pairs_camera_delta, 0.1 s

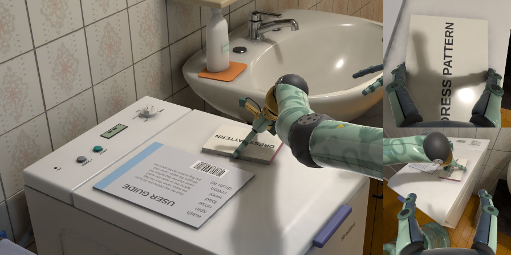R 335 -88 1258, -86 46 24, 5 -39 92, 83, tips 0 -50 96, 0 49 97. L 111 33 1357, -49 61 63, 43 -46 78, 83, tips 0 59 91, 0 -58 91. Camera 701, -5 -87 -49

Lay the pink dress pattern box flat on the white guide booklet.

R: position x=+0 y=+0 z=+0 rotation rx=+0.1 ry=+0.0 rz=+0.0 | L: position x=-3 y=-8 z=-7 rotation rx=-0.1 ry=+0.2 rz=+0.1 thumb thumb_x=+0 thumb_y=-20 thumb_z=+8 index index_x=+0 index_y=+31 index_z=+9
